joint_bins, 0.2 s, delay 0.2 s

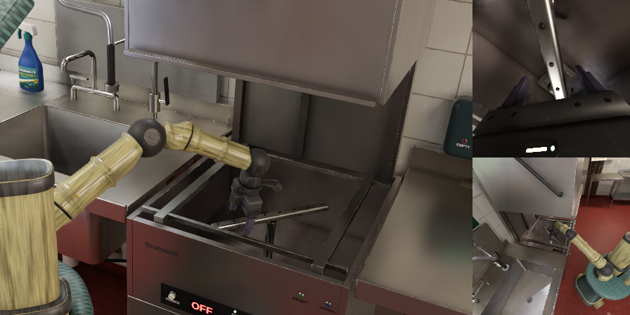R joints 65 57 -32 64 46 72 -18, 228 -613 815, 28 3 -96, -96 -8 -28, 90. Torso joints 522. Camera -1192 2 1742, 84 -35 -43, -35 -93 7

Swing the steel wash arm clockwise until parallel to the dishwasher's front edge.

128 129 128 127 128 128 128 209 128
